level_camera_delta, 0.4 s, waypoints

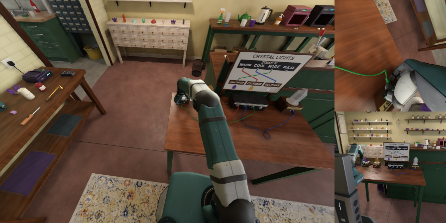R 132 723 669, 57 78 25, -81 59 2, 2, tips 18 35 106, 18 58 109, 6 45 63. Base. Camera 1577, 0 78 62, 100 0 0

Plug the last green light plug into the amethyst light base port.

R493489487500499500515t499490500i499512499m500499506 B500500500
